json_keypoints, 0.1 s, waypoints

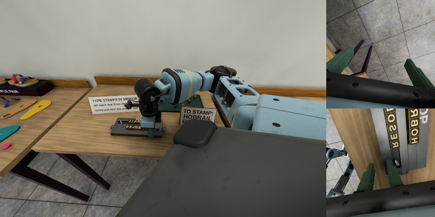R 391 -272 58, 1 0 -100, 57 -82 0, 27. L 419 285 313, 0 0 -100, 0 100 0, 110. Base. Head -52 41. Camera 165 -67 459, 46 -59 -66, -79 -61 0
{"right": {"points": [389.9, -272.2, 178.4, 377.3, -252.2, 58.4, 403.9, -291.0, 58.4]}, "left": {"points": [419.2, 284.4, 433.1, 418.7, 349.6, 313.3, 418.9, 219.6, 313.0]}, "base": [0.0, 0.0, 0.000], "head": [-0.913, 0.722]}

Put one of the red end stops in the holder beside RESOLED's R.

{"right": {"points": [389.9, -272.2, 178.5, 377.3, -252.0, 58.5, 403.8, -290.9, 58.5]}, "left": {"points": [417.8, 284.6, 433.5, 417.7, 349.3, 313.4, 417.9, 219.3, 313.7]}, "base": [0.0, 0.0, -0.056], "head": [-0.911, 0.721]}
